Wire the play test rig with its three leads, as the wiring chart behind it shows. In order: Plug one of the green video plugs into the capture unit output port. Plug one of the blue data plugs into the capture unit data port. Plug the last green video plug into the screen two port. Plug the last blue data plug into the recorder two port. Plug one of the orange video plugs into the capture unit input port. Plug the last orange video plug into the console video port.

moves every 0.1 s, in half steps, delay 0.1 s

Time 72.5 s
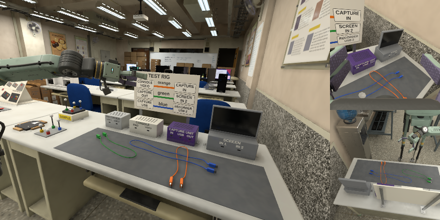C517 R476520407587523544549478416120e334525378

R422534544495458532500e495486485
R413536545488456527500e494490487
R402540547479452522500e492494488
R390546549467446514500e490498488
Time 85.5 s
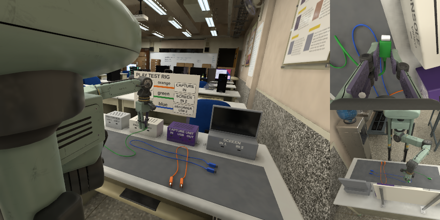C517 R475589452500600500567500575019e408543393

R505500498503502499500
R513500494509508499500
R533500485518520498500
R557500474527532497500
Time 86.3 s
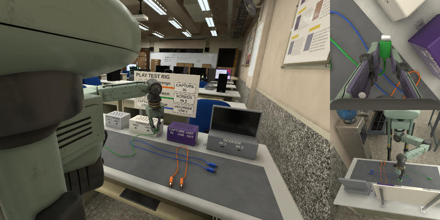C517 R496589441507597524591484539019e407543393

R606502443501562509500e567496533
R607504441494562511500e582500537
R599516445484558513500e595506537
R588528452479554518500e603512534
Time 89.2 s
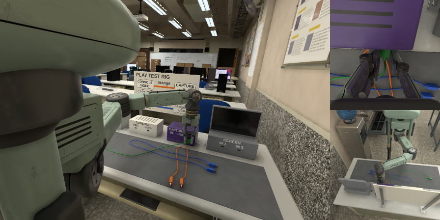C517 R539600435500600500594500466019e454548407

R506502517
hold
R505502510
R502502505
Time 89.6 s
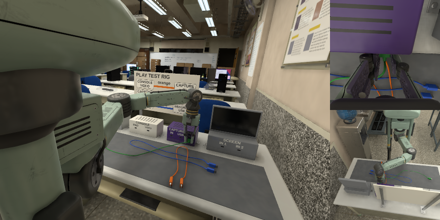C517 R539600436499600499594500466019e455548407

R501502503
R498502499
hold
hold
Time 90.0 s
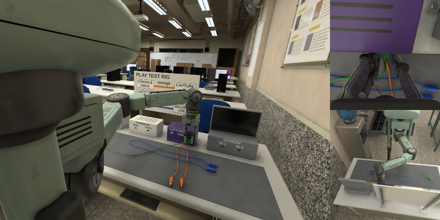C517 R539600436500600501594500466019e454548407

R501500498500500500513
hold
R500500500
hold
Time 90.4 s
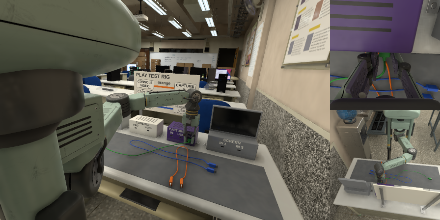C517 R539600435501600501594500466027e453548407

hold
R499496497
R498488495
R496474492
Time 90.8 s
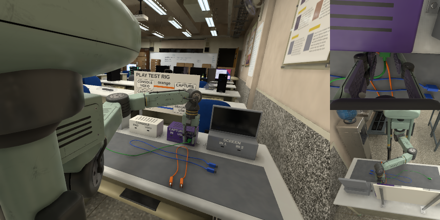C517 R539600435501600501594500466032e453548407

R496464488
R501466485504506500500
R507472481508516495468e489476496
R516482468516536491500
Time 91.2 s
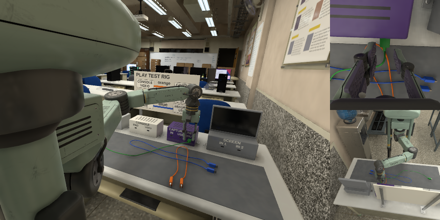C517 R539593433501600503594500465032e452545406

R524488451524556487500
R536494432522576491500
R541498419520590499500e500500500
R545500412517598506500e519496501
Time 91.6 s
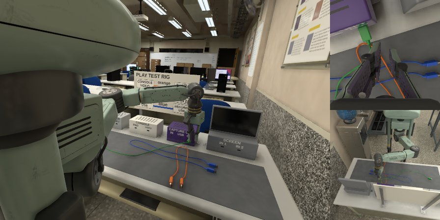C517 R544590422512598515572502430011e447543406

R543500412513598511500e538498501
R543504412504598518500e555502501
R540506415495594524500e571502498
R533508427490580526500e576506496
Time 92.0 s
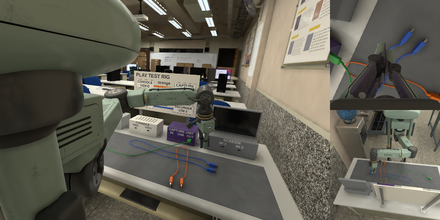C517 R554591400514598512496512401000e459543406

R526512441487564525500e575510493
R515510465489538517500e551506493
R508506484492518510500e527500495
R502502494497508503500e511500498
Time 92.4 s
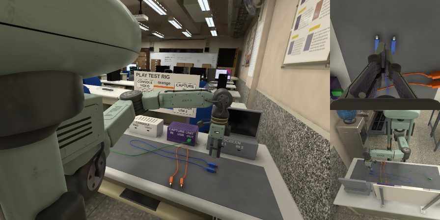C517 R559593390502600501457502410000e470544405

hold
hold
hold
R487522512
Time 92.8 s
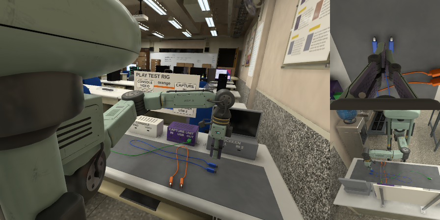C517 R559593389500600500454500411000e471544404

R477546521
R483556517
R494552504
R500538500
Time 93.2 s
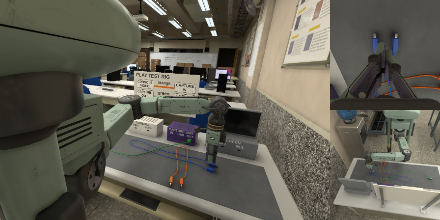C517 R556602392500600500454500411000e467549406

R501524503e497506501
R502508505
R503498510
R508490514
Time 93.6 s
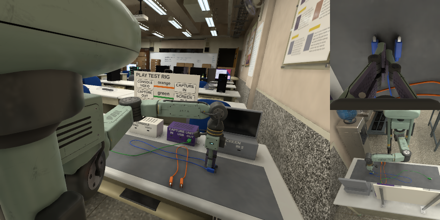C517 R557607393500600500454500411000e467551406

R510490519
R509494516
R507498515500500500520
R505500508
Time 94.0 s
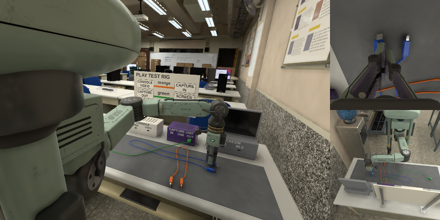C517 R558605397500600500454500411000e468551406

hold
hold
hold
hold
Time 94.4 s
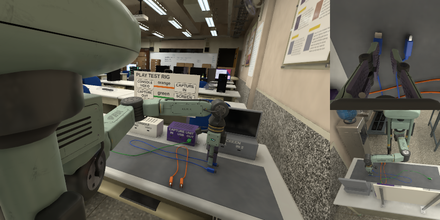C517 R559605397500600500454500411020e469551406

R499502502503500499500
R500502500518500492500
R500502500529500485500
R500500500521500489500e480486501
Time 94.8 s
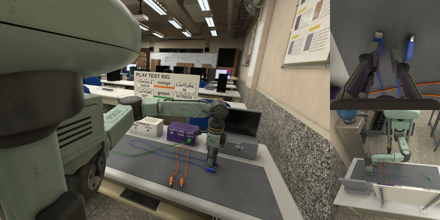C517 R559605397505600509454510412020e468550406

R500500500
hold
R500502500500500500500
R500500500
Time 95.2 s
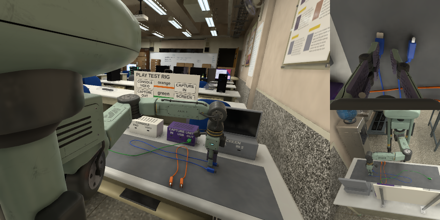C517 R559605397508599515454517413020e465548406

hold
R501502503508502496500
R507504509521508489500
R510504512522508487500
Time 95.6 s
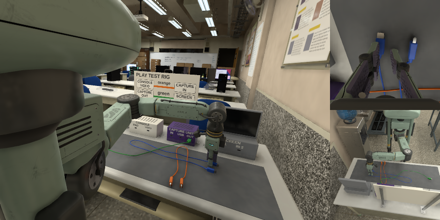C517 R559606398511598519454522414020e465548406

R508502512511502493500
R507504509501498498500
R504508506
R501508503
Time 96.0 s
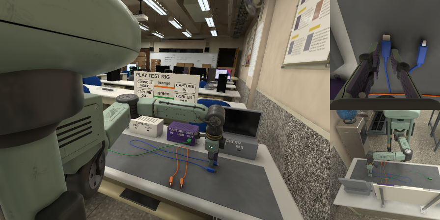C517 R561607400516595526454530417020e464548406

R500504500
R500504500500500500496
R500504500495500502500e503496499
R501504503486500508500
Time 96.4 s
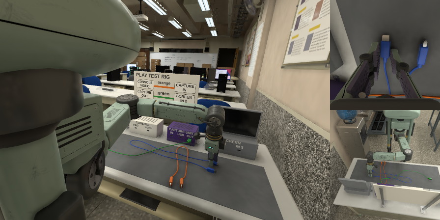C517 R561607400515595525453530417018e464549406

R501504503478500513500
R501506503473502516500
R501508503470502517500
R502508501477500515500
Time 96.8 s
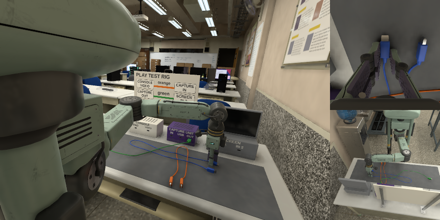C517 R561608401505600508451510414016e467551406

R500508500488500508500
R501506498497500503492
R499504497500500500500
R499498497
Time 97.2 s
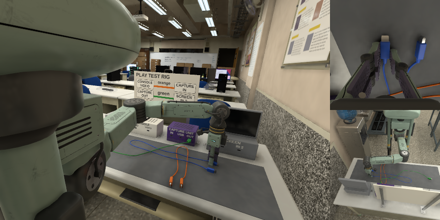C517 R561608401500600500451500413016e471553405

R499490497
R500478500e501482498
R500464500
R500466500
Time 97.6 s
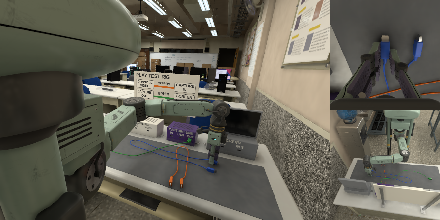C517 R561605401500600500450500413015e471551405

R500484500
hold
R500500500
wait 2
R499498502
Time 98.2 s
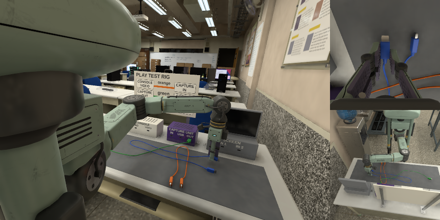C517 R561601401500600500450500413015e471549405

R495490507504492495500
R484480513509480488500
R468472524513460481500
R449466539516436474500e409478505
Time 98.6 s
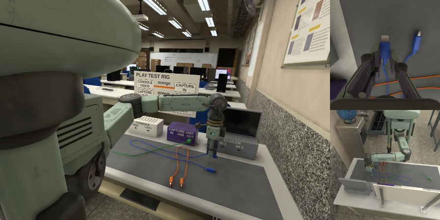C517 R558598404508599507466509406015e463547406

R435470550510418472500e396478500
R424480557503406475500e400486495
R420492560495402479500e414496492
R421498558491402484500e427502490
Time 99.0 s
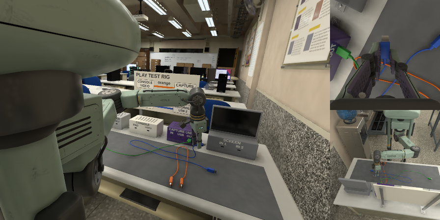C517 R544593414517597519524514404015e446544406

R418504559487400489500e440506491
R425514553484408492500e452506491
R437524545486422497500
R453532534489444500500
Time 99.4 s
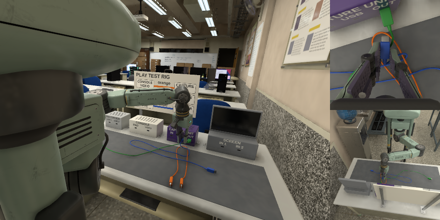C517 R527595426511598519583502444015e432545404

R476532525493466502500
R492526523497484501500
R504516518
R506508517500500500500
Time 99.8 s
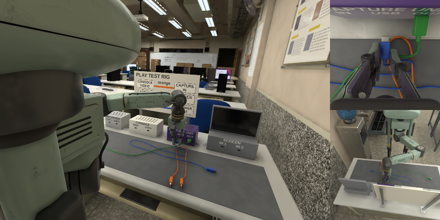C517 R523601433506598517593500463015e431548404

R505502515
R504500508
R503500503
hold
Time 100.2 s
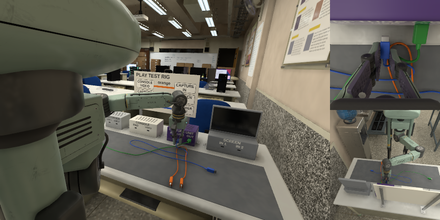C517 R524602435506598517593500463015e432549404

hold
R504498508
R505496515497498501500
R507498515e510494502
R507500511
